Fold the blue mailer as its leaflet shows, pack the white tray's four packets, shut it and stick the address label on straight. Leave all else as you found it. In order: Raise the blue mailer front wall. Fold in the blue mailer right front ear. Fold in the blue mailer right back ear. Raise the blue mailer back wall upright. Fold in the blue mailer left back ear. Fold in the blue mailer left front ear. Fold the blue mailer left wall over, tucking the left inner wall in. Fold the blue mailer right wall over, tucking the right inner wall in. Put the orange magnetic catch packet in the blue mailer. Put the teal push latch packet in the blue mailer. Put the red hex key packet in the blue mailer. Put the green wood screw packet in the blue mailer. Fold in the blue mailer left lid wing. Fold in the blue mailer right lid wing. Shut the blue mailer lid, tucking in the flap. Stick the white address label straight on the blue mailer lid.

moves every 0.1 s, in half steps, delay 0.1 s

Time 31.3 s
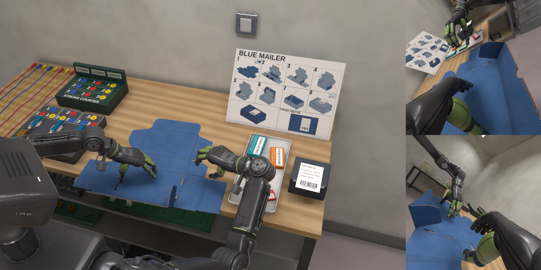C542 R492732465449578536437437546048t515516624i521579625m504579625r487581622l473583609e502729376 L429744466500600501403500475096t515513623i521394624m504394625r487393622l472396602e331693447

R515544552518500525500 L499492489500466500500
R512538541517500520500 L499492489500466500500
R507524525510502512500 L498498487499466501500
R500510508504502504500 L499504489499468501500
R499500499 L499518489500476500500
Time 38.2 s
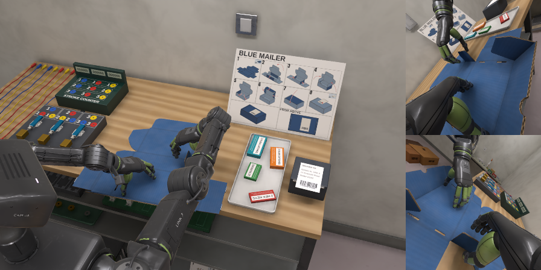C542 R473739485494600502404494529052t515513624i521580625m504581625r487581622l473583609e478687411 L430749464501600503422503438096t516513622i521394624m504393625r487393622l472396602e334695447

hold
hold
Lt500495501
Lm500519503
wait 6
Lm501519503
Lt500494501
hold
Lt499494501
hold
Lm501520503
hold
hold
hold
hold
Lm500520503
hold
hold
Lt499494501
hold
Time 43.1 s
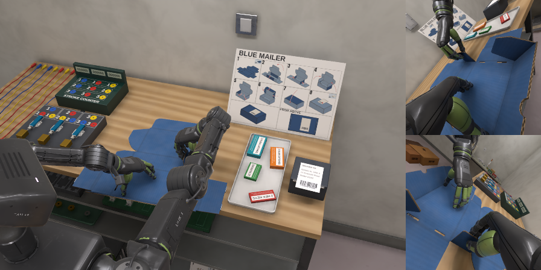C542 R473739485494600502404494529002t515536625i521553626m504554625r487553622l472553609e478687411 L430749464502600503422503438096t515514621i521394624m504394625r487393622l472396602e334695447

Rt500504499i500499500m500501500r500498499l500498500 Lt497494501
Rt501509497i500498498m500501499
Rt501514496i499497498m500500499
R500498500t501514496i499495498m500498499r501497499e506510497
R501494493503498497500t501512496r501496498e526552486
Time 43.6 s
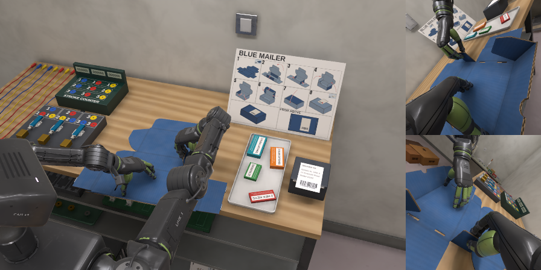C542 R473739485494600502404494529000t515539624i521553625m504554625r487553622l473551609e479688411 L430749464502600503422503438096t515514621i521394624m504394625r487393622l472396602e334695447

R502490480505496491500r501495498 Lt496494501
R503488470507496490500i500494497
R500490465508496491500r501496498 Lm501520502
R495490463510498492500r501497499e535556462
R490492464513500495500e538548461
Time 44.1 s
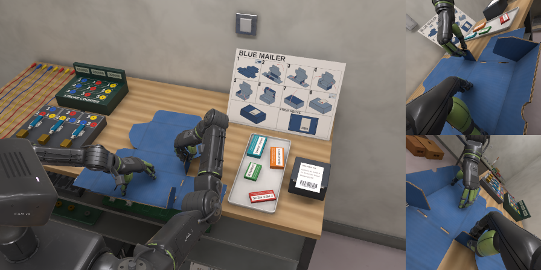C542 R473737478502600509403500526000t514538624i521552625m504553624r488551621l473551609e489708401 L431749463502600503422503438096t513514621i521394624m506396625r487393622l472396602e334695447

R487496464513500498500e532546459 Lm499518503
R485502462511502499500 Lt500494501m498516503
R484508464511506499500 Lt501494501
R484514467511510499500t506512496r500499499 Lt502494501m497514503
R483520468510514501500 Lm497514503
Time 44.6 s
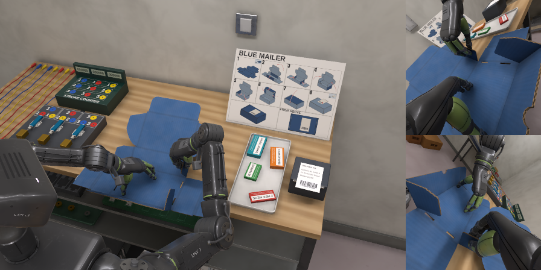C542 R470737470505597522405498530000t512539624i521552625m504553624r488551622l473551609e496721389 L431749463502600503421503438096t512513621i521394624m507397625r487393622l472396602e334695447

R483526471510516501500 Lt503495501m497514503
R485530475511516502500 Lt504496501m496513503
R486534479510516504500t507511497l501499500
R489534485507516504500 Lt505496501m495513502
R492528490506512503500 Lm495512502
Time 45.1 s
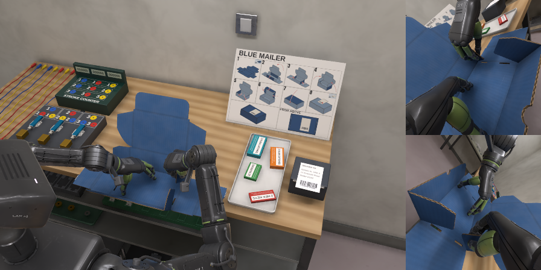C542 R466742463508594533410493543000t514539624i521553625m504553624r488552621l472553610e497732377 L430748463502600503421503439096t512512622i521394624m506396626r487393622l472396602e334695447

Lt506496501
Lt507497501
Lt508497501m495511502
hold
Lt509497501m495510502
R502518507493502502500t504509497i500496499r500499500l500498499
R505532510487502502500i500497499 Lt510497501m494509502
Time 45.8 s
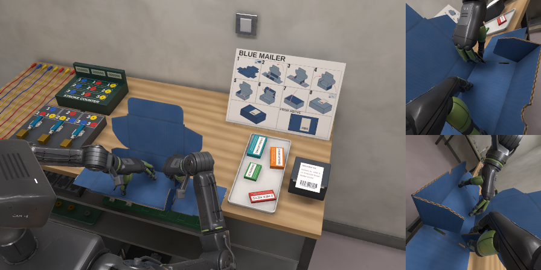C542 R466743462508594534411492545000t515539624i521553625m504553624r488552621l473552610e497734376 L430749463502600503420503440096t512512622i521394624m505396626r487393622l472396602e334695447

R506542511486500501500t503508498
R505540510487500502500t501506498i499495498
R503536508489502503500l499500500 Lm496508502
R505538507487502502500t499505498i500497499 Lm497507502
R506546505489500501500t498507498i500496499m500501500 Lm498506502
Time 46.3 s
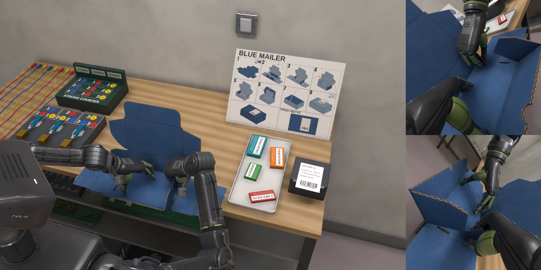C542 R465748463506597524411494546000t517539624i521553625m504553624r488551621l474550608e495733378 L430748463501600503421503439096t517510622i521394624m501397626r487393622l472396602e334695447

R506552505489500501500 Lm498505502
R506556503 Lm499505502
R506556500i500498500 Lt503499500
R507554498490500496500m500499500 Lt502499500m500504501
R507554498487498496500
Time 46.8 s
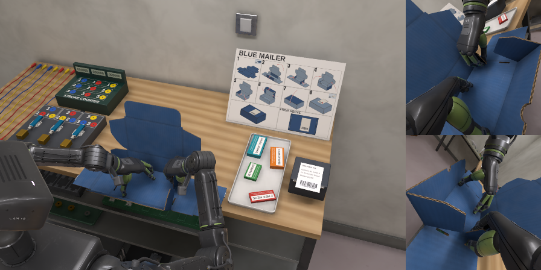C542 R465749463504597523412492546000t516538625i520551624m504554624r488551621l475550608e495733378 L430748463501600503421503439096t518510622i521394624m501396626r487393622l472396602e334695447

R507552501483498498500 Lm500503501
R507550501480500501500 Lt501498501m501503502
R507550501479500500500 Lt500498501
R507550501477498501500 Lm502502502
R507548498482498499500 Lt499498500
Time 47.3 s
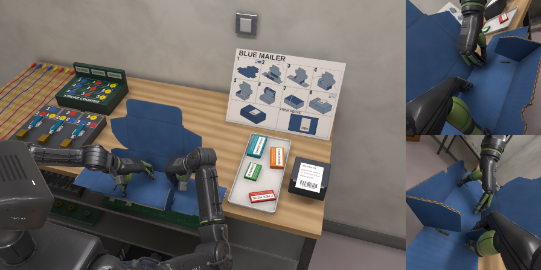C542 R465749464501599513411495546000t515538625i520550624m504553624r488551621l473551609e494730382 L430748463501600502422502438096t519510622i521394624m502396625r487393622l472396602e334695447

R508548497487500496500 Lt498498500m502501502
Lm502500502
hold
Lt497498500
Lm502500501
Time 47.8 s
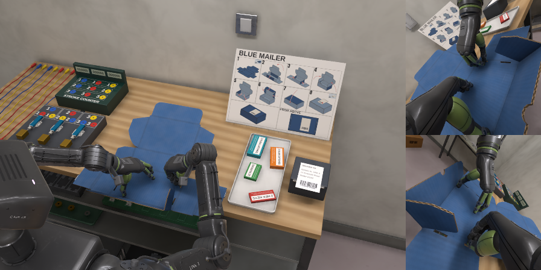C542 R465749464501599510412496547000t515538625i520550624m504553624r488551621l473551609e494729383 L429748463501600502422502437096t519510622i521394624m503395626r487393622l472396602e334695447

Lt496498500
Lm502499501
hold
Lt495498501
hold
Lm502499501
Lt494498500m502498501
hold
hold
Lt494498500m502497501
Lt493498500
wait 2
Lm503497501
Lt492498500
hold
Lm503496501
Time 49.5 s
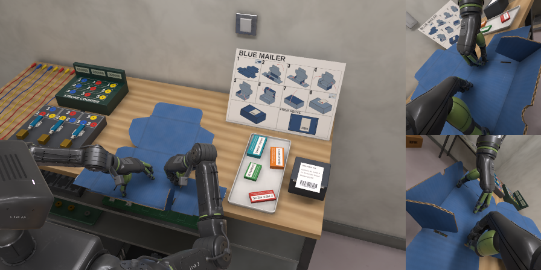C542 R465749464501599510412496547000t515538624i520550624m504553624r488551621l473551609e494729383 L429748463501600502423502436096t517509622i521394624m504395625r487393622l472396602e334695447

Lt491498500
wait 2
Lt491498500
Lm503495501
hold
Lt495497500
hold
Lt497497500
Lm502495500
Lt498498500m502495500
Lt499498500m502495500
Lm502495500
Lt500498501
hold
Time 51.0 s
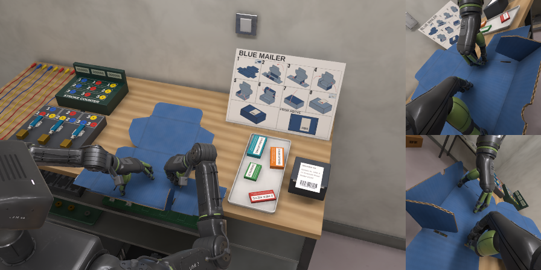C542 R465749464501599510412496547000t515538625i520550624m504553624r488551621l473551609e494729383 L429748463501600502423502437096t513509622i521394624m504394625r487393622l472396602e334695447

Lt500498501
Lt501498500
Lm501497501
Lt502497501m500499501
Lm500501501
Lt503498501m499503501
Lm499504501
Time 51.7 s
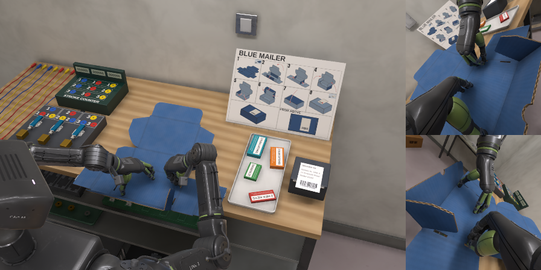C542 R465749464501599510412496547000t515538625i520550624m504553624r488551621l473551609e494729383 L429749463500600502422501438096t513511622i521394624m505389624r487393622l472396602e334695447

Lt504497501
Lm499505502
Lt504498501m499506502
Lt505498501m499507503
Lm499508503
Ri501500500m500501500l500501501 Lm498509503
R508544494t500500499i501507501m500507501r499507501l498508502 Lt505497501
R508540494t500485501i501514502m500516502r499518501l498519502 Lt506497501m498510502
R507532495t500478501i501525502m500520501r500523501l500527500
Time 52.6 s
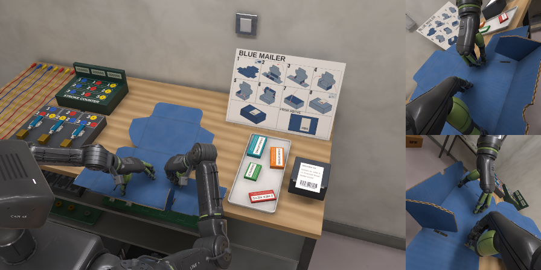C542 R465749464501600510412497547005t515537624i520553623m504561625r487563622l471564611e494729383 L430749463501600502421502438096t514512622i521394624m504390625r487393622l472396602e334695447

R505524494t500474500m500523500r501522499l501522499 Lm498511503
R504516496t500470501i501526503m500521501 Lt507497501
R506504497t501467501i500529502m500516500r500507499l501506499 Lm498511503
R506484500t501469500i500528500m500504500 Lm498512503
R504458504t501479498i500519498m500498500 Lm498512503
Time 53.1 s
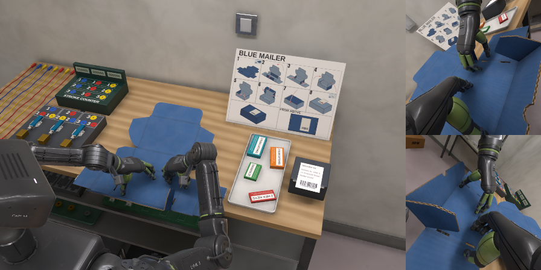C542 R466746462503600507412499547069t516503623i521590625m504584625r487580621l473582609e495728384 L430749463501600503421502439096t514513622i521394624m504392625r487393622l472396602e334695447

R502426507t500501500i500499500m500496500 Lt507496501m499512503
R503416508500496500500t499511501i500490501m500497500 Lm499512503
R514430526500490500500t500514501i500488501 Lt508495501
R525456544499484499500t500508501 Lm498513503
R529486551500480497500i500497500
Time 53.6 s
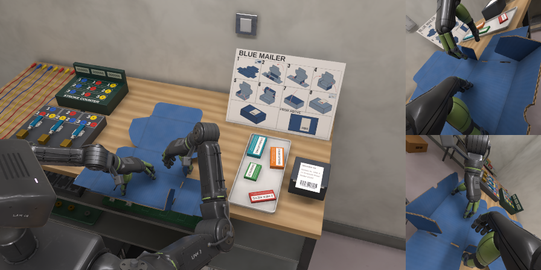C542 R470730469503600507408500538054t515512624i521581625m504581625r487581621l473583609e495716393 L430749463501600503421502439096t515513622i521394624m504392625r487393622l472396602e334695447

R529510548500482497500 Lm498514503
R520530532501488499500t500501500
R508540512 Lm498515503
R503540503500500500500
R501530501 Lt506495502
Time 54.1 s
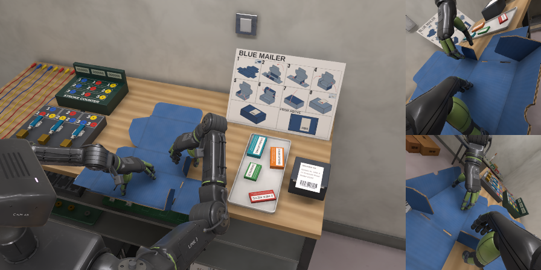C542 R474738475503600507405500532052t515513624i521581625m504581625r487581621l473583609e492711398 L430749463501600503421503439096t515513622i521394624m504392625r487393622l472396602e334695447

R499516501
R499506499 Lm498515503
Lt506494501
Lt506494501
hold
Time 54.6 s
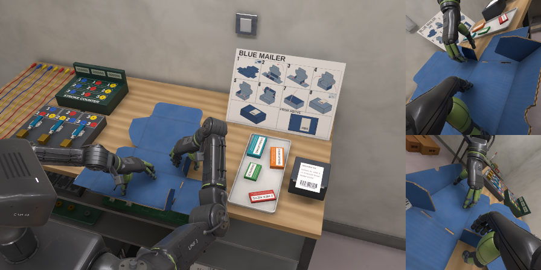C542 R473740475503600508405500532052t515513624i521581625m504581625r487581621l473583609e492712397 L430749463501600503421503439096t514513622i521394624m504392625r487393622l472396602e334695447

R500494500 Lt505495501
R500482500
R499474499503498500500 Lt504495501m499516503
R499484499 Lm499516502
R500496500500500500500
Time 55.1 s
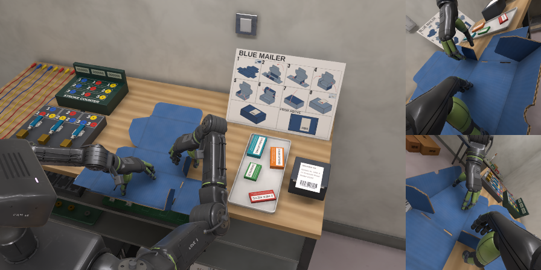C542 R473736475503600509405500531052t515513624i521581625m504581625r487581621l473583609e493711397 L430749463501600503421503439096t514513622i521394624m504392625r487393622l472396602e334695447

Lm499517502
hold
hold
hold
Lm499517503
hold
hold
Lm499518503
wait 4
Rt500505500i500495500m500496500r500495500l500496500
Rm500495500 Lm499519503
Rt500505500r500495500l500496500
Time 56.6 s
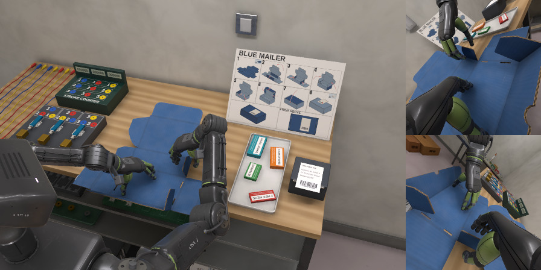C542 R473736475503600508405500531046t515516624i521577625m504578625r487577621l473580609e492711398 L430749463501600503421503439096t514514622i521394624m504393625r487393622l472396602e334695447

Rt500504500i500496500m500496500r500495500l500496500
Rt500504500i500496500m500496500r500495500l500496500
Rt500504500i500496500m500496500r500495500l500496500
Rt500504500i500496500m500496500r500495500l500496500
Rt500504500i500496500m500496500r500495500l500496500 Lm499520503
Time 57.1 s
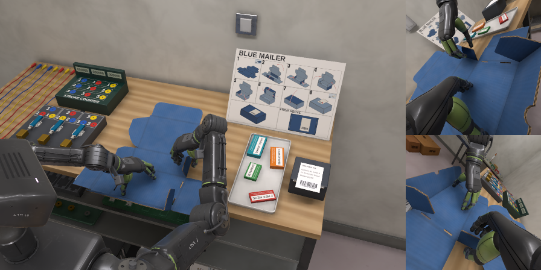C542 R473736475503600508405500531034t516522624i521571625m504572625r487570621l473574609e492711398 L430749463501600503421503439096t514514622i521394624m504393625r487393622l472396602e334695447

Rt499504500i500496500m500496500r500495500l500495500
Rt499504500i500496500m500496500r500495500l500495500
Rt500504500i500496500m500496500r500495500l500495500
Rt500505500i500496500m500496500r500495500l500495500
Rt500505500i500496500m500496500r500495500l500495500
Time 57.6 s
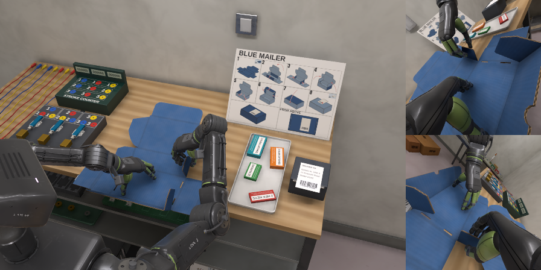C542 R473736475503600508405500531022t515528624i521565625m504565625r487562621l473566609e492711398 L430749463502600503421503439096t514514622i521394624m504393625r487393622l472396602e334695447

Rt500505500i500496500m500496500r500495500l500495500 Lm499520503
Rt500505500i500496500m500496500r500495500l500495500
Rt500505500i500496500m500496500r500495500l500495500
Rt500505500i500496500m500496500r500495500l500495500 Lm499521503
Rt500505500i500496500m500496500r500495500l500495500
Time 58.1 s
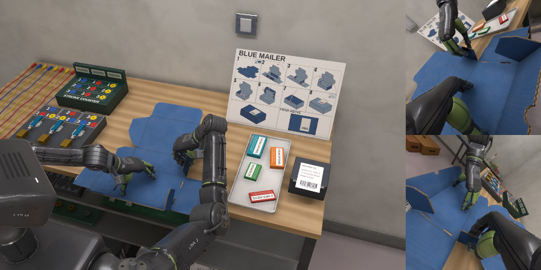C542 R473736475503600508405500531008t515536625i521559625m504559625r487554622l473559609e492711398 L430749463502600503421503439096t514514622i521394624m504393625r487393622l472396602e334695447

Rt500505500i500496500m500496500l500495500
Rt500501500i500496500m500495500r500499500l500496500
Ri500495500m500495500
R497500500t500500499i500495500m500495500
Rt500505499i500500499m500501500r501498499l500498500 Lm499520502
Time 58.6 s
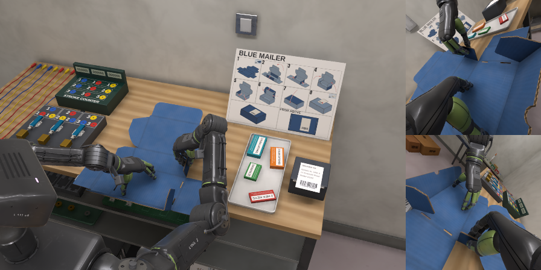C542 R473736475503600509405500531001t515537625i521553626m504553625r487553622l473553609e492711398 L430749463502600503421503439096t514514622i521394624m504393625r487393622l472396602e334695447

Rt501510497i500499498m500501499
Rt501514496i500498498m500500499
Rt501513496i500495499m500497499r500498499
Rt501511496i500495498
R498498493503500500500m500497498r500496498
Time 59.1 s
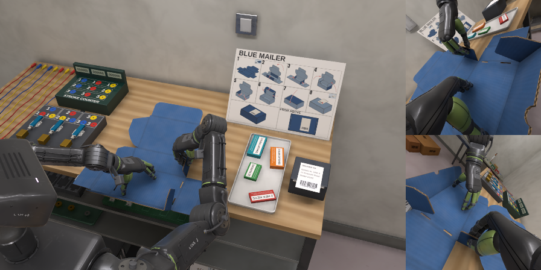C542 R473736475503600509405500531000t515540624i521554625m504554625r487553622l473552609e492711398 L430749463502600503421503439096t515514622i521394624m504394625r487393622l472396602e334695447

R494500483507500498500
R490502475508502497500r501497499
R489504468511504497500m500498499
R486508465511506497500
R486512465510508498500
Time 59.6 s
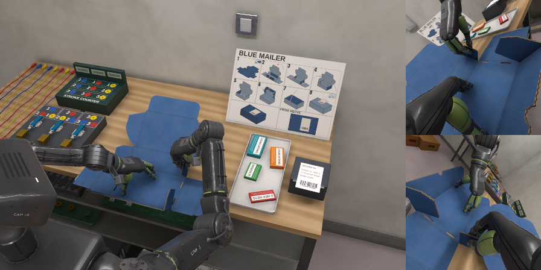C542 R471736469506598517405500532000t514540624i521553624m504553624r488553622l473552609e496720390 L430749463502600503421503439096t515514622i521394624m504394625r487393622l472396602e334695447

R484518470511512499500 Lm500520502
R483522471513516501500
R483526474513518501500t504511497
R485530475510518501500
R488532481509516502500
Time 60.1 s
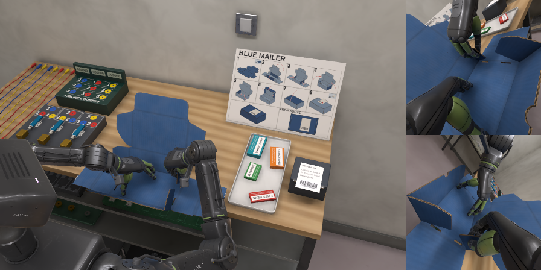C542 R466740463509595529410496544000t513539624i521553624m504553624r488553622l472553610e498732377 L430749464502600503421503439096t515514622i521394624m504393625r487393622l472396602e334695447

R491526486509514502500
R497518492
Rt506511496i499496499l501497499
hold
Lm499521502
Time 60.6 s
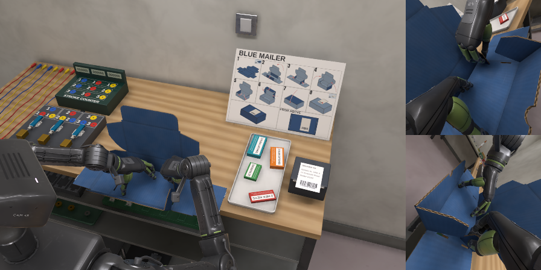C542 R465743460511594534413492550000t514540624i521554625m504554624r488553622l473553610e497735373 L430749464502600503421503439096t515514622i521394624m504393625r487393622l472396602e334695447

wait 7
Lm499521501
hold
Rm500499500
Lt504495501
Lm499516502
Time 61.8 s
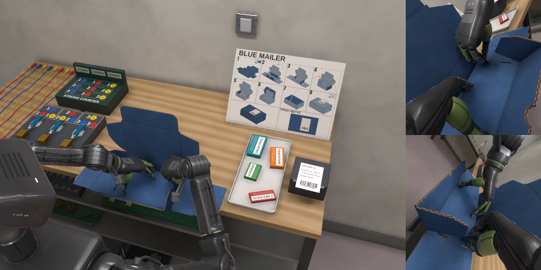C542 R464743460511594534413492549000t514540624i521554625m504554625r488553622l473553610e497735373 L430749463501600503421503438096t515513622i521394624m504399624r487393622l472396602e334695447

Lm499515503
Lm500513503
Lm500511503
Rt506511497r500497498 Lm500510503
Lm500509503
Lm500508503
Lm499506503
Lm499505503
Lm499504503
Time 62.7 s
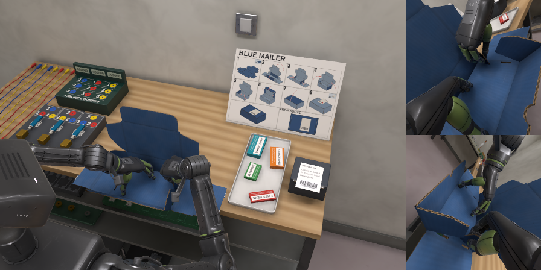C542 R464743460511594533413492550000t515540624i521554625m504554625r487553621l473553610e497735373 L430748463502600503421503438096t515512622i521394624m504399626r487393622l472396602e334695447

Lm499503503
Lm499502503
Lm499501502
R503510500496502502500t505509497r500498499l500497499 Lm499500502
R503522500490502505500i500497499m500499500 Lm499499502
R503532500487502505500t504508497r500499500l500498499 Lm499498501
R503540503486500503500 Lm499498501
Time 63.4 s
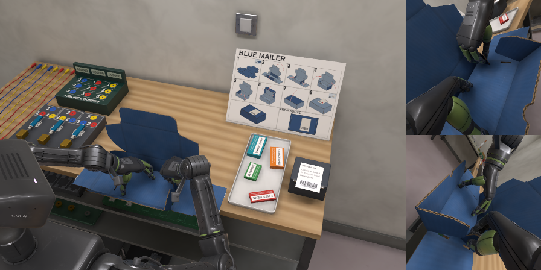C542 R464745460510595530414493550000t517540624i521554625m504554625r487553621l472552610e497735373 L430748463502600503421504438096t515511622i521394624m504398627r487393622l472396602e333695447

R504540504486500503500t501507498l502498499 Lm499497501
R504538504489502503500t501506498i500497499r501498499 Lm499497501
R506540503489502503500t500506498 Lm499496501
R504548501t499507498r501499500l500499500 Lm499496500
R504552501490500502500 Lm499496500
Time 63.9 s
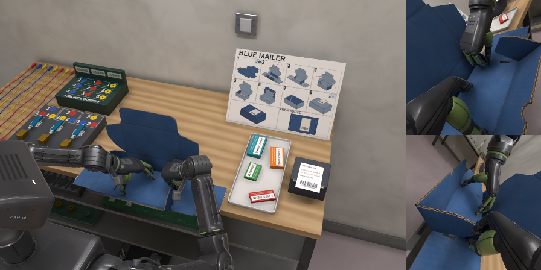C542 R464748459507597524414494551000t517540624i520554625m504554625r488553621l472552609e496735375 L429748463501600503422503438096t514509622i521394624m504396626r487393622l472396602e334695447

R504554498 Lm500495500
Lm500495500
R504554498489500501500
R503552500486500501500 Lm500494500
R503550500482500502500
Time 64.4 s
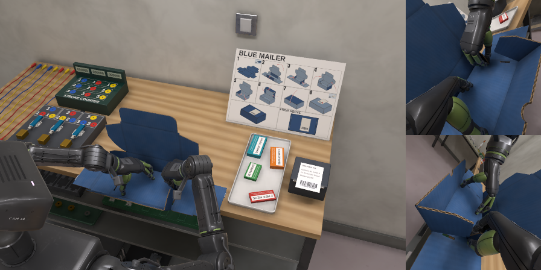C542 R464748459506598521414494551000t516541624i520554625m504554625r488554622l472553610e496734376 L429748463501600503422502438096t514509622i521394624m504396625r487393622l472396602e334695447

R503548500480500504500 Lm500493500
R504548501480500504500
R503548500483500504500
R504548498487500502500 Lm500492500
hold
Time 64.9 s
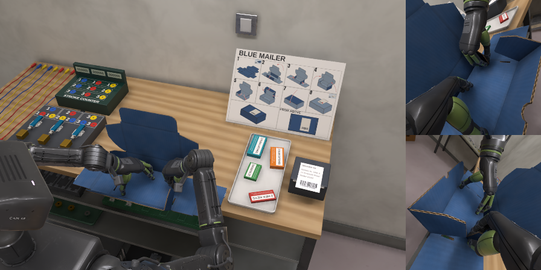C542 R464749459503599512414496552000t515541624i520554625m504554625r488553622l473552610e495732379 L429748463501600502422502438096t514509622i521394624m504396625r487393622l472396602e334695447

Lm499491500
hold
hold
Lm499491500
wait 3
Lm500496500
L497524500m500497500
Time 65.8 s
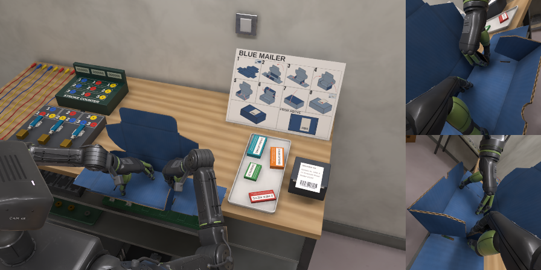C542 R464749459503599512414496552000t515541624i520554625m504554625r488553622l473552610e495732379 L429749463500600502422502438096t514509622i521394624m504390625r487393622l472396602e334695447

L497500500
L492470500m500499500
L478438504499502501500t499502501m500502500
L455432505501502499500t497503501m500505500
L425450511501502496500t497503500m500505500
